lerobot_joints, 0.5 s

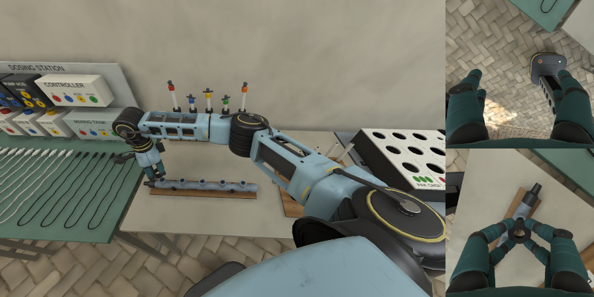R joints 79 6 -81 67 -103 93 -118, 518 15 922, 0 0 -100, 100 -2 0, 13, tips 19 -15 131, 19 14 130, -19 14 130, -19 -14 130. L joints 119 95 -95 127 -77 110 -56, 328 377 1068, 0 0 -100, 0 -100 0, 112, tips 19 66 131, 19 -66 131, -19 -66 131, -19 66 131. Torso joints 689. Base. Head -29 47. Camera 123 -37 1389, 59 -34 -73, -49 -87 0
{"right_j1.pos": 79.5, "right_j2.pos": 6.0, "right_j3.pos": -80.6, "right_j4.pos": 67.5, "right_j5.pos": -102.7, "right_j6.pos": 93.3, "right_j7.pos": -118.4, "right_grip.pos": 12, "right_thumb_x.pos": 19.0, "right_thumb_y.pos": -14.8, "right_thumb_z.pos": 130.5, "right_index_x.pos": 18.6, "right_index_y.pos": 14.4, "right_index_z.pos": 130.1, "right_middle_x.pos": -18.6, "right_middle_y.pos": 13.8, "right_middle_z.pos": 130.0, "right_ring_x.pos": -18.6, "right_ring_y.pos": -14.2, "right_ring_z.pos": 130.1, "left_j1.pos": 118.5, "left_j2.pos": 94.8, "left_j3.pos": -94.6, "left_j4.pos": 126.7, "left_j5.pos": -77.2, "left_j6.pos": 110.3, "left_j7.pos": -55.7, "left_grip.pos": 100, "left_thumb_x.pos": 18.6, "left_thumb_y.pos": 66.1, "left_thumb_z.pos": 131.0, "left_index_x.pos": 18.6, "left_index_y.pos": -66.1, "left_index_z.pos": 131.1, "left_middle_x.pos": -18.6, "left_middle_y.pos": -66.1, "left_middle_z.pos": 131.0, "left_ring_x.pos": -18.6, "left_ring_y.pos": 66.1, "left_ring_z.pos": 131.0, "t1.pos": 689.3, "forward.pos": 0.0, "left.pos": 0.0, "turn_left.pos": 0.0, "pan.pos": -29.4, "tilt.pos": 46.9}

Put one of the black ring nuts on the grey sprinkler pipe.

{"right_j1.pos": 76.7, "right_j2.pos": 5.4, "right_j3.pos": -83.5, "right_j4.pos": 65.4, "right_j5.pos": -104.5, "right_j6.pos": 89.3, "right_j7.pos": -127.6, "right_grip.pos": 0, "right_thumb_x.pos": 18.0, "right_thumb_y.pos": -9.9, "right_thumb_z.pos": 129.1, "right_index_x.pos": 20.6, "right_index_y.pos": 5.6, "right_index_z.pos": 126.2, "right_middle_x.pos": -16.6, "right_middle_y.pos": 5.8, "right_middle_z.pos": 126.9, "right_ring_x.pos": -16.6, "right_ring_y.pos": -4.2, "right_ring_z.pos": 126.1, "left_j1.pos": 118.5, "left_j2.pos": 94.8, "left_j3.pos": -94.6, "left_j4.pos": 126.8, "left_j5.pos": -77.2, "left_j6.pos": 110.3, "left_j7.pos": -55.7, "left_grip.pos": 100, "left_thumb_x.pos": 18.6, "left_thumb_y.pos": 66.1, "left_thumb_z.pos": 131.0, "left_index_x.pos": 18.6, "left_index_y.pos": -66.1, "left_index_z.pos": 131.1, "left_middle_x.pos": -18.6, "left_middle_y.pos": -66.1, "left_middle_z.pos": 131.0, "left_ring_x.pos": -18.6, "left_ring_y.pos": 66.1, "left_ring_z.pos": 131.0, "t1.pos": 689.3, "forward.pos": -0.1, "left.pos": -0.1, "turn_left.pos": 0.0, "pan.pos": -29.3, "tilt.pos": 46.9}
